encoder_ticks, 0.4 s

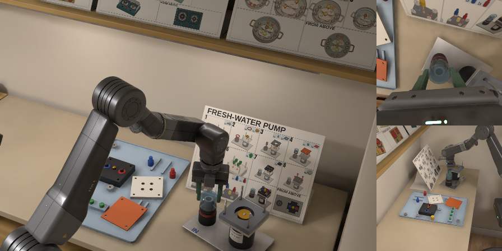R joints 31 48 71 0 61 -38, 524 -353 113, 0 0 -100, 12 -99 0, 52. Torso joints 532. Base. Camera -711 -540 1219, 81 17 -56, 23 -97 4
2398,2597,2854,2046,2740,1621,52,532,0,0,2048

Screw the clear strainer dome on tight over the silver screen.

2398,2601,2852,2046,2740,1741,36,532,0,0,2048
